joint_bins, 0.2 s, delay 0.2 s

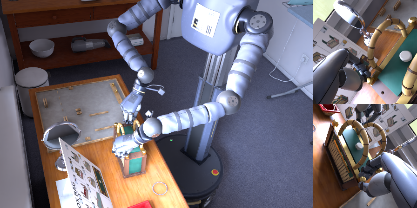R joints 49 29 -88 102 15 -69 77, 487 -48 146, 0 0 -100, 99 15 0, 8, tips 14 34 124, 24 57 125, 6 58 125, -10 43 56, -22 42 51. L joints 49 16 -56 55 65 -48 -30, 649 71 146, 1 0 -100, -62 78 -1, 0, tips 10 -48 119, 22 -47 122, 6 -57 125, -11 -43 56, -22 -42 51. Torso joints 899. Base. Camera 1247 684 1202, -58 -46 -67, -68 73 9

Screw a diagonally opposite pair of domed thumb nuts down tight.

128 128 128 129 129 128 128 46 128 125 128 128 131 128 128 131 128 128 128 128 128 128 128 128 129 128 130 127 127 130 68 129 134 129 128 126 128 128 126 129 128 128 129 128 128 130 128 128 128 128
